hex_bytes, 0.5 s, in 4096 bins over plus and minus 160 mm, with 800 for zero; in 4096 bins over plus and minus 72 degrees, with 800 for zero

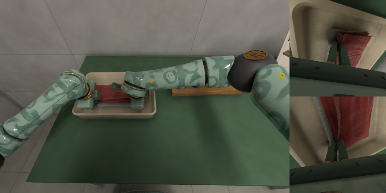R -27 488 357, 0 93 37, 1 -37 93, 6. L -225 489 357, 0 93 38, 1 -38 93, 6. Base. Head 0 52. Camera 1330, 0 79 62, 100 0 0

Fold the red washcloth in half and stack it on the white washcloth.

80F7E97F87FE7FF805B0E8007EC8027FD7FF805AFD800800800800800
